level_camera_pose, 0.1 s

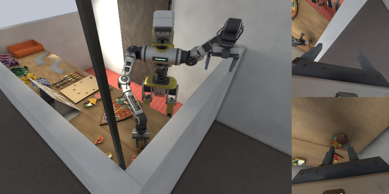R -39 919 559, -1 96 -29, 100 0 -4, 38. L 376 421 708, 0 100 0, 98 0 -21, 110. Base. Camera 960, -1 66 75, 100 1 0
R490730390499596471600500496038 L594605427500600500598500479110 B500500500

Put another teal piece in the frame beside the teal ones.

R490732390499595470600500496038
